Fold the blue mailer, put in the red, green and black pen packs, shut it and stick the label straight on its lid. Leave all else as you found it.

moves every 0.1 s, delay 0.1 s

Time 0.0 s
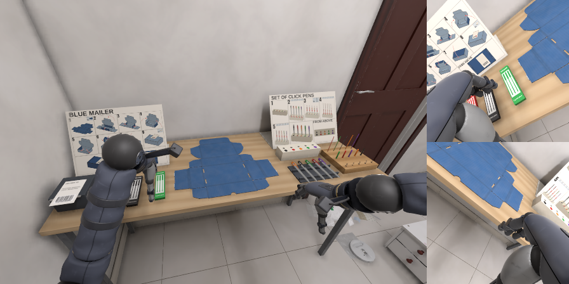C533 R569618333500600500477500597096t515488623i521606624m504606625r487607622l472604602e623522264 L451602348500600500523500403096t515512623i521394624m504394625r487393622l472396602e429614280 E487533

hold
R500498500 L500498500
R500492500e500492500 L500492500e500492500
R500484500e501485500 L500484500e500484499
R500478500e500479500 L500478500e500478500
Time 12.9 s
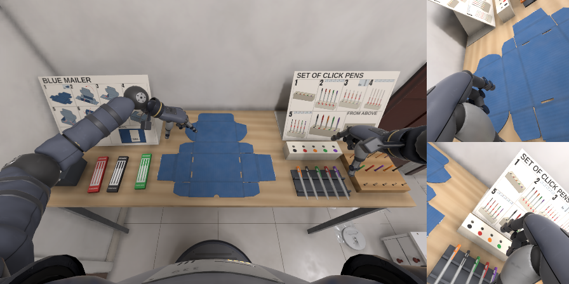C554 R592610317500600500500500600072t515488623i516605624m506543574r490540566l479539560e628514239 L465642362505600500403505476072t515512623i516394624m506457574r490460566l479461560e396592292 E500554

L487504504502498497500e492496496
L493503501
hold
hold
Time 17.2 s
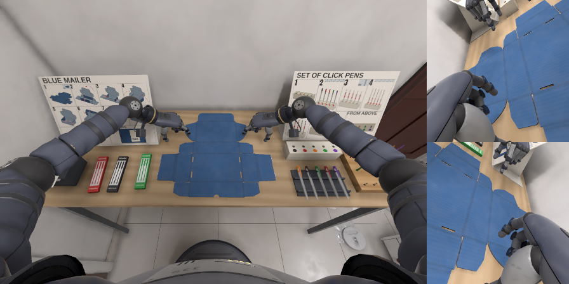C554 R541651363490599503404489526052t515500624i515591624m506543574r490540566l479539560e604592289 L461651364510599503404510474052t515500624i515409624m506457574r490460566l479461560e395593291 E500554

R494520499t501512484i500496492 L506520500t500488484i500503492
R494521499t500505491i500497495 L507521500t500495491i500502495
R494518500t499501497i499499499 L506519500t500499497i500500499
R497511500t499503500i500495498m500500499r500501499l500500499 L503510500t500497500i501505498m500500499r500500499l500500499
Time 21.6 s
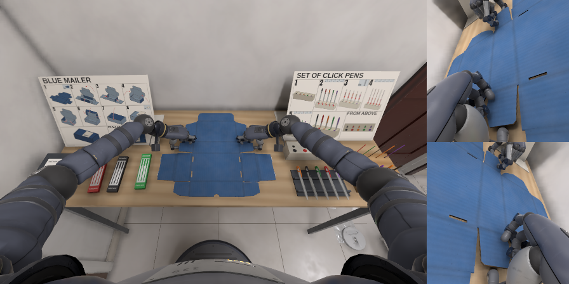C554 R537669364490599503407489534029t516517607i516578607m506543574r490540566l478539559e596601288 L466669364510599503406510467030t516484607i516422608m506456574r490460566l479461560e403601290 E500554

R489495502498505501500 L512495502498495499500
R486490502495508502500 L515489502495492498500
R482485502493510503500e499493508 L518484503493490497500
R479482503493512504500 L521482503493488496500
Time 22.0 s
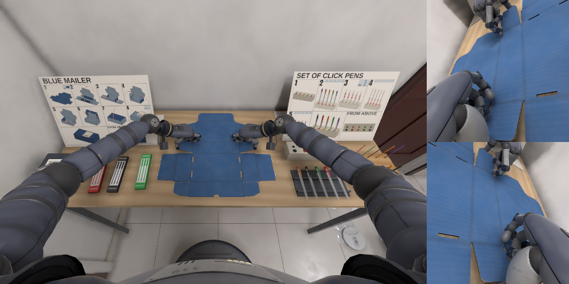C554 R531667365489599500410490543029t516516607i516578607m506543574r490540566l478539559e595600289 L472667365511599500410510458030t516484607i516422608m506456574r490460566l479461560e404600292 E500554

R478483504493513504500 L523483503494487496500
R477489503493513505500 L523489503493487495500
R478497503493513506500 L522498502493487494500
R481507502494511505500t500500499 L518507502494489495500
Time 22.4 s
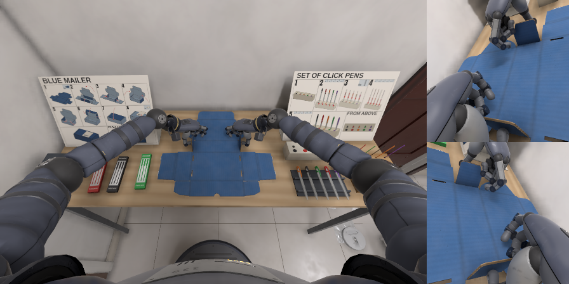C554 R522660366482598493420490559030t516516607i516578607m506543574r490540566l478539559e593598293 L481660366518598493419510442030t516484607i516422608m506456574r490460566l479461560e407599295 E500554

R486513502495509504500 L514513501495491496500
R490517501498507502500 L511517501497493498500
R492517501500505501500 L508517501499495499500
R496513500 L504512500
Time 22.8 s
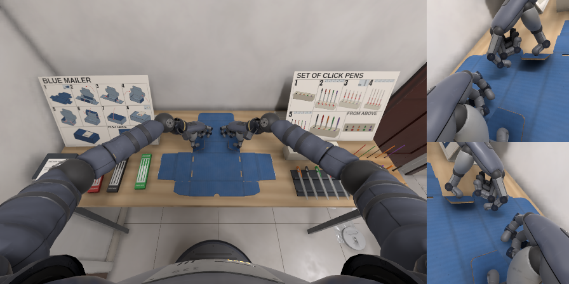C554 R515664367475596489430490570029t516516607i516578607m506544574r490540566l478539559e588601293 L488665367525596488429510430030t516484607i516422608m506456574r490460566l479461560e412602295 E500554

R499507500 L501507500
Rt500499500
Lt499500500
Rt500498500 Lt499501500
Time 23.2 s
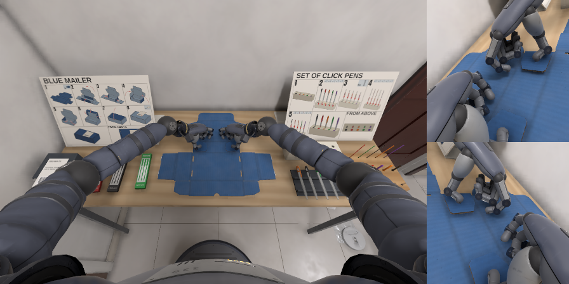C554 R514667367474596490431489572029t516517606i516578607m506544574r490540566l478539559e587603294 L489667368526596489431510429029t516483607i516422608m506456574r490460566l479461560e414603296 E500554

hold
R502500500500498499500 L499500500501502501500
R507485499502493497500 L493486499503507502500e488490503
R512471498505489496500t500498500 L488472498505511504500
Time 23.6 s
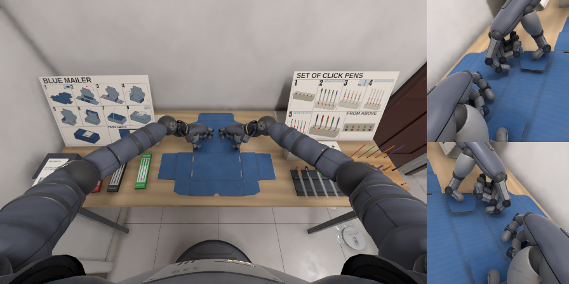C554 R514667366476596489430490570029t516516607i516578607m506544574r490540566l478539559e587602293 L489666367524596489429510430030t515484607i516422608m506456574r490460566l479461560e413603295 E500554

R515469497506488496500t500499500 L485469497506512504500t500501500
R515476495505489496500t501500500 L485475496506512504500
R516479496505489496500t500501500 L484479497506511504500t501500500
R514483498505490497500 L486483498504510503500
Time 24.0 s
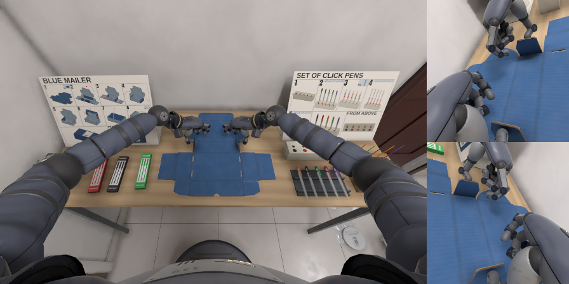C554 R521655365483598494418490557030t516515607i516578607m506544574r490540566l478539559e594597293 L482655366517598494417511445030t515484607i516422608m506456574r490460566l479461560e406597296 E500554

R508490500503494498500 L492490499502506502500
L498496500
hold
hold
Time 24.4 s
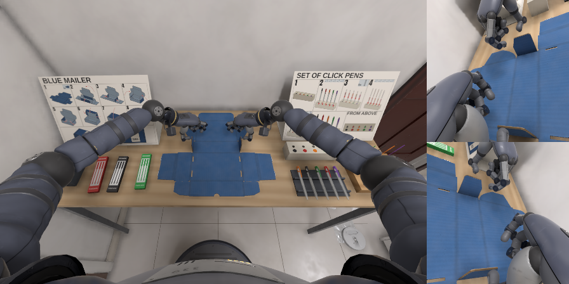C554 R524651365486599497414490550029t516516607i516578607m506544574r490540566l478539559e597594293 L479651365514599496413510451030t516484607i516422608m506456574r490460566l479461560e402595296 E500554

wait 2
Lt500501502i500498503m500500501
Lt502506510i501491512m499498516
Lt501515515i502481516m499485536
Lt498523514i505476512m500453547
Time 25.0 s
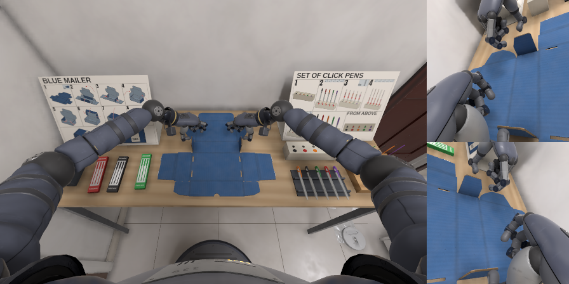C554 R524651365486599496414490550029t516516607i516578607m506544574r490540566l478539559e597594293 L479651365514599496413510451033t517486610i516419612m506457578r490460566l479461560e403595296 E500554

Lt497520507i506483505m501441534
Lt501513501i504495501m501458514
Lt500506499i503499500m501477501
Li502499500
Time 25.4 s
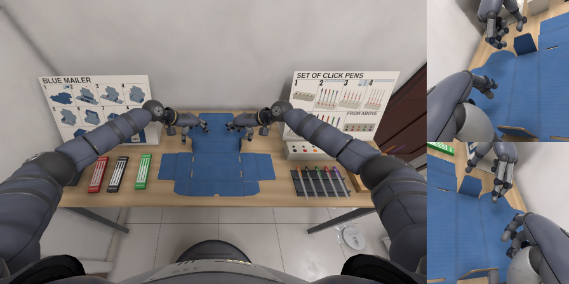C554 R524651365486599496414490550029t516516607i516578607m506544574r490540566l478539559e597595293 L479651365514599496413510451096t515510624i522395624m506402626r490460566l479461560e403595296 E500554

hold
R500500499 Lt499498501i501501501m500501500
R501498483500505500500e516495491 L502499495501502501500t499490501i500511501m500511500
R501496461501512499500e532494476 L505497488502505503500t500487501m500512500
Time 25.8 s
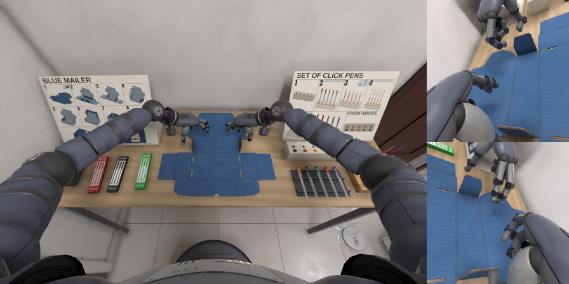C554 R524651365486599496414490550029t516516607i516578607m506544574r490540566l478539559e597595293 L479651365514599496413510451096t515512623i524395624m506395625r490460566l479461560e403595296 E500554

R501495445501517498500 L508495483503508504500t500487501i500511500m500511500
R499494441501518499500 L509493481503508504500i500509500m500512500
R497495443501518499500 L508495482503508504500t500496499i500511500m500512500
R494497446501518499500 L507496484503508504500t500498498i500510500m500510500
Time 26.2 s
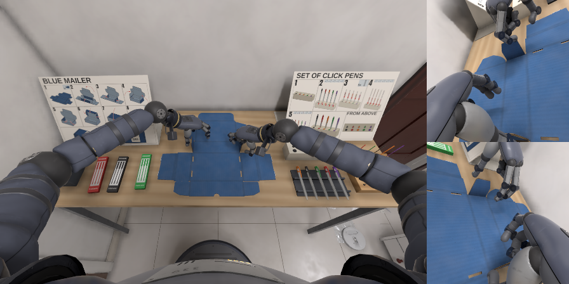C554 R524650345488599501427491567029t516516607i516578607m506544574r490540566l478539559e610594280 L481650360509600499409508460073t515497626i524409626m506409626r490460566l479461560e401594295 E500554

R489501451502519499500 L507496484502508504500t500492499i500503499
R483506456502519498500 L507495483502508504500t500497500m500501500
R473513465501520498500 L507498482503508504500t500489500i500505500m500507499r500500498l500500499
R464520474501520498500 L507502483503508503500t500496500i500503500m500501500r500500499
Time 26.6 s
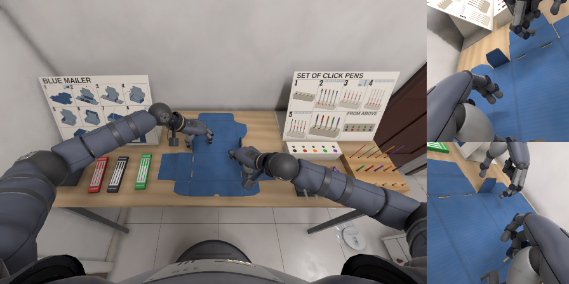C554 R520650324490599506447490584029t516516607i516578607m506544574r490540566l478539559e611603266 L484648352503600502404503471059t515491624i523417625m506419626r490460566l479461560e400593295 E500554

R458524481501519498500 L505512488502506503500t500491499i500505500m500505499
R457526484502519498500 L503520493t499500500i500499500m500497500r500500501l501500500
R460525485502520498500e441534485 L502526497500501501500t500501500
R466522484501519498500 L501527499
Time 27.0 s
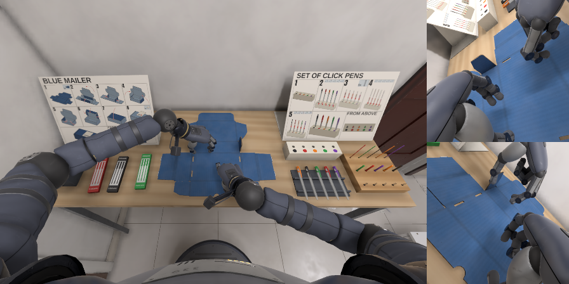C554 R504659315494599510473489596029t516516607i516578607m506544574r490540566l478539559e590622259 L487652347499600505402500479047t515484624i523421625m506423625r490460566l478461559e401594294 E500554

R477514488501513498500 L500519500
L500508500
hold
R501500500500500500500
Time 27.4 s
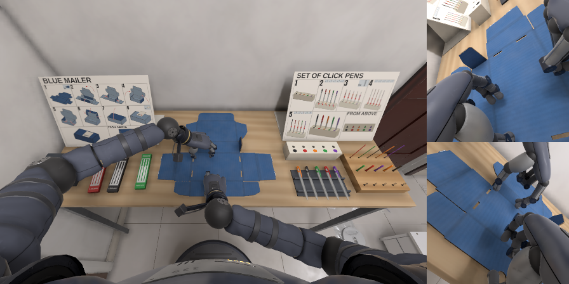C554 R495665310499599512492488599029t516516607i516578607m506544574r490540566l478539559e575630255 L487660347499600505402500480052t515487624i523420625m506420625r490460566l479461559e403597294 E500554

hold
hold
R499503500 L500506500
R500506501 L500514501
